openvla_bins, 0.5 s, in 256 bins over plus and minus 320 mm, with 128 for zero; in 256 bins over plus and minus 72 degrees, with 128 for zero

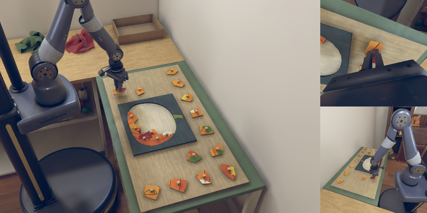R -217 -94 1661, 0 74 67, -79 -41 46, 11. Base. Camera 1915, 0 -74 -67

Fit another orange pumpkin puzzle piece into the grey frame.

138 135 111 128 83 87 0 128 128 128
